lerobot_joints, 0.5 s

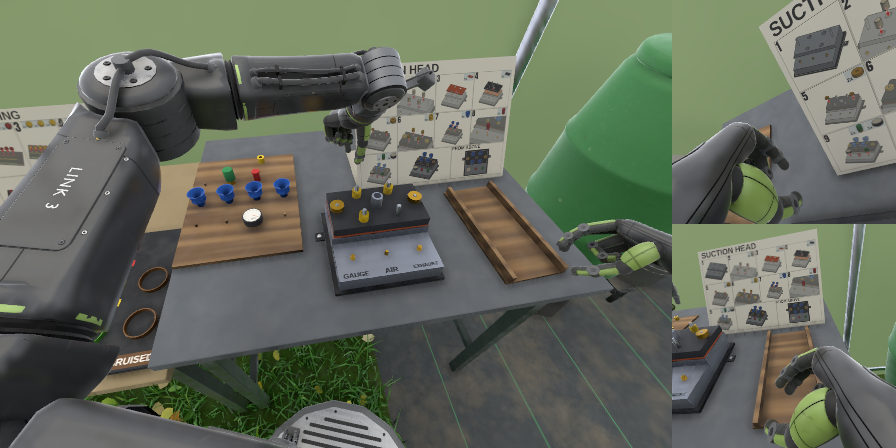R joints 2 61 12 99 -76 66 -170, 445 -350 105, -4 72 -70, 100 8 2, 37, tips 15 21 124, 23 73 125, 7 73 125, -10 40 66, -21 39 59. L joints 102 13 -101 74 66 -89 99, 613 69 156, 4 -3 -100, -81 -59 -1, 16, tips 15 -25 124, 15 -69 126, 6 -44 74, -10 -40 66, -21 -40 59. Torso joints 364. Base. Head 10 49. Camera 99 12 509, 65 12 -75, 18 -98 0
{"right_j1.pos": 2.1, "right_j2.pos": 61.4, "right_j3.pos": 11.9, "right_j4.pos": 98.7, "right_j5.pos": -76.5, "right_j6.pos": 66.0, "right_j7.pos": -169.9, "right_grip.pos": 38, "right_thumb_x.pos": 14.9, "right_thumb_y.pos": 20.8, "right_thumb_z.pos": 124.4, "right_index_x.pos": 23.3, "right_index_y.pos": 72.7, "right_index_z.pos": 125.2, "right_middle_x.pos": 6.6, "right_middle_y.pos": 72.6, "right_middle_z.pos": 125.3, "right_ring_x.pos": -9.8, "right_ring_y.pos": 40.2, "right_ring_z.pos": 65.9, "right_little_x.pos": -21.0, "right_little_y.pos": 39.1, "right_little_z.pos": 59.1, "left_j1.pos": 102.4, "left_j2.pos": 12.7, "left_j3.pos": -100.5, "left_j4.pos": 74.3, "left_j5.pos": 65.9, "left_j6.pos": -88.6, "left_j7.pos": 98.8, "left_grip.pos": 17, "left_thumb_x.pos": 15.4, "left_thumb_y.pos": -25.0, "left_thumb_z.pos": 124.3, "left_index_x.pos": 15.3, "left_index_y.pos": -68.8, "left_index_z.pos": 125.6, "left_middle_x.pos": 6.0, "left_middle_y.pos": -43.6, "left_middle_z.pos": 73.8, "left_ring_x.pos": -9.9, "left_ring_y.pos": -39.8, "left_ring_z.pos": 65.8, "left_little_x.pos": -21.2, "left_little_y.pos": -39.7, "left_little_z.pos": 59.2, "t1.pos": 363.7, "forward.pos": 0.0, "left.pos": 0.0, "turn_left.pos": 0.0, "pan.pos": 10.3, "tilt.pos": 48.9}

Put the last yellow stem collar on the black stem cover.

{"right_j1.pos": 2.1, "right_j2.pos": 61.4, "right_j3.pos": 12.0, "right_j4.pos": 98.6, "right_j5.pos": -76.4, "right_j6.pos": 66.1, "right_j7.pos": -170.1, "right_grip.pos": 39, "right_thumb_x.pos": 15.0, "right_thumb_y.pos": 20.9, "right_thumb_z.pos": 124.4, "right_index_x.pos": 23.3, "right_index_y.pos": 72.7, "right_index_z.pos": 125.2, "right_middle_x.pos": 6.6, "right_middle_y.pos": 72.6, "right_middle_z.pos": 125.3, "right_ring_x.pos": -9.8, "right_ring_y.pos": 40.1, "right_ring_z.pos": 65.9, "right_little_x.pos": -21.5, "right_little_y.pos": 39.2, "right_little_z.pos": 58.6, "left_j1.pos": 99.5, "left_j2.pos": 26.4, "left_j3.pos": -101.6, "left_j4.pos": 73.6, "left_j5.pos": 62.5, "left_j6.pos": -77.0, "left_j7.pos": 93.3, "left_grip.pos": 16, "left_thumb_x.pos": 15.5, "left_thumb_y.pos": -24.8, "left_thumb_z.pos": 124.3, "left_index_x.pos": 15.8, "left_index_y.pos": -67.8, "left_index_z.pos": 125.4, "left_middle_x.pos": 6.0, "left_middle_y.pos": -43.9, "left_middle_z.pos": 74.0, "left_ring_x.pos": -10.0, "left_ring_y.pos": -39.8, "left_ring_z.pos": 66.0, "left_little_x.pos": -20.6, "left_little_y.pos": -38.7, "left_little_z.pos": 59.7, "t1.pos": 363.9, "forward.pos": 0.0, "left.pos": -0.1, "turn_left.pos": 0.0, "pan.pos": 10.3, "tilt.pos": 48.9}
